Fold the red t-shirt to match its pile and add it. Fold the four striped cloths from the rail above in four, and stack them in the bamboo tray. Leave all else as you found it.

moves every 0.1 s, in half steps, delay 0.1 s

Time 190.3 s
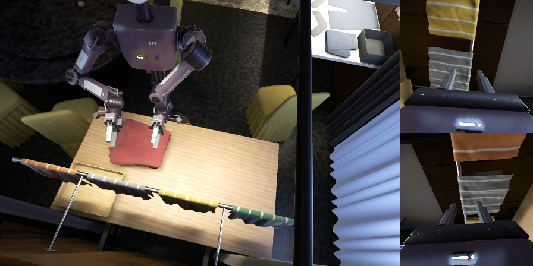C563 R405743361506503400500600503049e337758471 L454743360486504401500400496051e501667426

hold
hold
hold
hold
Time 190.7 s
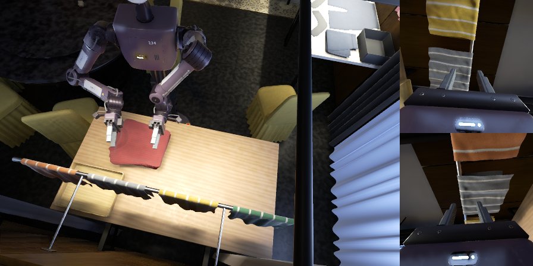C563 R405743361506503400500600503049e337758471 L454743360486503401500400496051e501667426

B500498499
B500490495
B501479489
B502467484
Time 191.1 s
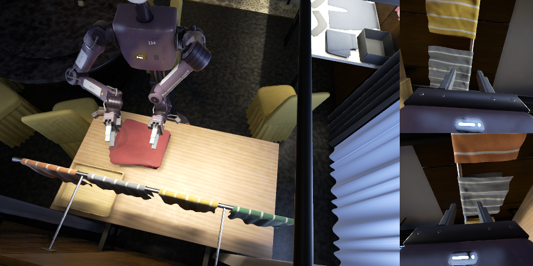C563 R402743362505503400499600503049e335758472 L451743360484503401501400496051e498667426

L482498505 B502458479
B501452475
B501448473
B501448474
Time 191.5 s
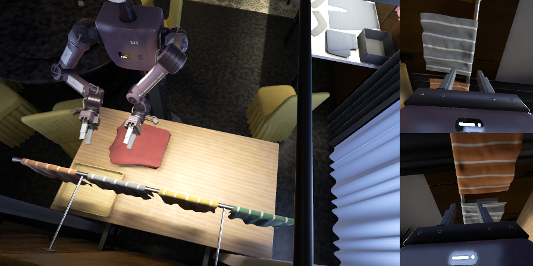C563 R370743365498504400500600504049e315758479 L419743359478504403499400496051e475668422

B501451475
B501456477
B501463481
B501473486
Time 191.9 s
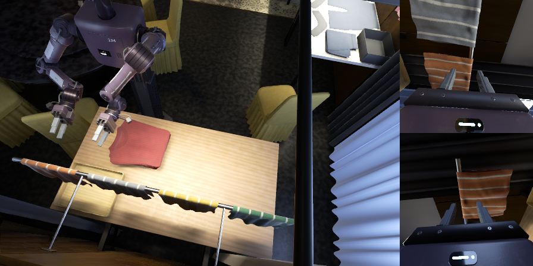C563 R339743372491503400501600503049e291759489 L386743363471503404499400497051e447667420

B501484491
hold
hold
hold
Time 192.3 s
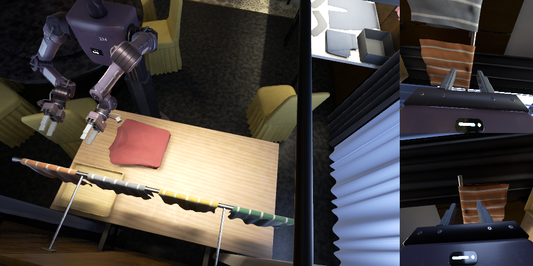C563 R329743374489503401501600503049e283759493 L377743364468504405499400497051e436667420

hold
hold
hold
hold
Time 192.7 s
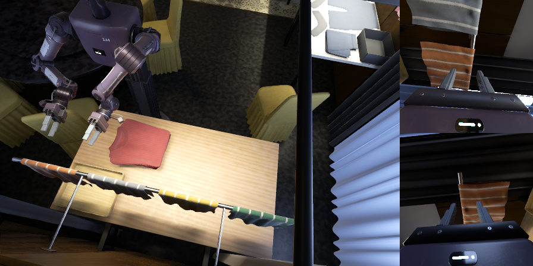C563 R331743373489503401501600503049e283758493 L378743363468503405499400497051e436667420

hold
hold
R520526524504504491497
R530554547508506482500
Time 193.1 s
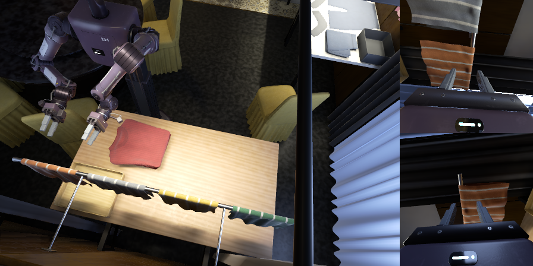C563 R330744374488504401502600504049e283758493 L378743363468504405499400497051e436667420

R534564556510508479500
R534564554512508479500
R534564552512508479491
R534564552510508479487
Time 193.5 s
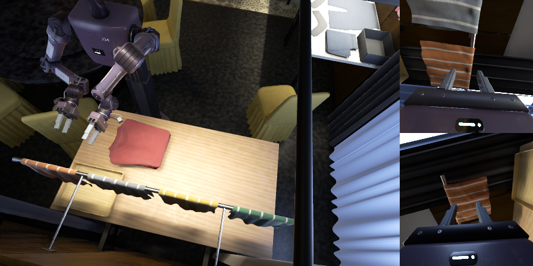C563 R338758386484515402518598512039e290766499 L378743364468503405499400497051e436667420

R536564554510508479500
R536564554510508481496
R534564554510508481500e534518525 L501498504
R534564554512508479496e538518535
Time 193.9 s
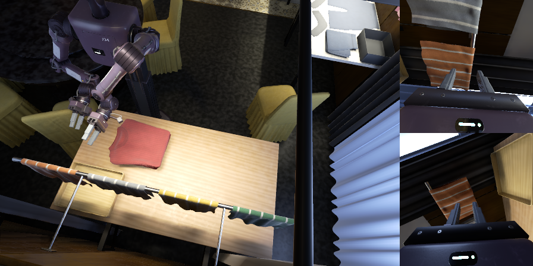C563 R345773397482525405534592518029e299772506 L378743363468503405499400497051e436667420

R534564552512508479500e550520553
R534564552510508479496e552516561
R534564554510508479500
R534562554512508479497
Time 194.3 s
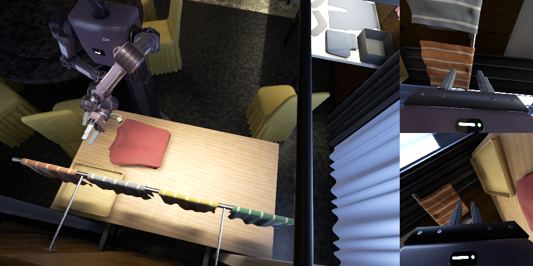C563 R353788409481536409550584522021e309775517 L378743363468503405499400497051e436667420

R533554550511506475500
R532546546512502471497
R534542546512500469500
R534540546512500469497
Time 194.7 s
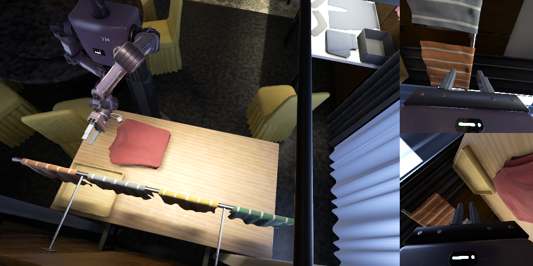C563 R360800419486547413566570527015e312775525 L378743363468504405499400496051e435667420

R535542548512502469500
R537542547512502469500
R537540547512500469500
R534540546512500469496
